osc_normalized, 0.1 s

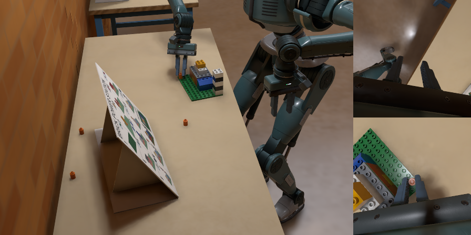R 347 -195 34, 31 28 -91, 67 -75 0, 14. L 371 379 167, 0 0 -100, 95 -31 0, 39. Base. Camera 1271 1176 977, -45 -69 -58, -82 57 -4

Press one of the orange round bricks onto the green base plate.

[0.000, 0.003, -0.020, 0.000, 0.000, 0.000, 0.85, 0.000, 0.000, 0.000, 0.000, 0.000, 0.000, 0.28, 0.000, 0.000, 0.000]
